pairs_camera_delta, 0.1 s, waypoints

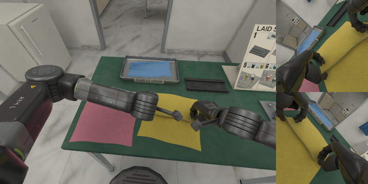R 250 113 551, 6 58 81, -13 -80 59, 0, tips 17 41 123, 25 55 125, 8 55 125, -10 43 56, -22 42 51. L 52 80 578, -7 59 81, -32 75 -58, 29, tips 15 -25 124, 24 -69 125, 6 -69 126, -10 -40 66, -21 -39 60. Base. Head 6 49. Camera 518, -1 -62 -78

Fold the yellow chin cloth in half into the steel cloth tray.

R: position x=+1 y=+2 z=+1 rotation rx=-0.6 ry=-0.4 rz=+0.1 thumb thumb_x=+3 thumb_y=+30 thumb_z=-16 index index_x=-4 index_y=-16 index_z=-7 middle middle_x=-3 middle_y=-16 middle_z=-8 ring ring_x=-1 ring_y=+0 ring_z=+1 little little_x=+1 little_y=-1 little_z=+1 | L: position x=+0 y=+2 z=+0 rotation rx=-0.8 ry=-0.2 rz=+0.2 grip=-7 thumb thumb_x=+1 thumb_y=-4 thumb_z=+1 index index_x=+0 index_y=+3 index_z=+1 middle middle_x=+0 middle_y=+6 middle_z=+0 ring ring_x=+0 ring_y=-1 ring_z=+0 little little_x=+1 little_y=-1 little_z=+0 | base forward=+0 left=+1 turn_left=+0.0 | head pan=+0.1 tilt=-0.1
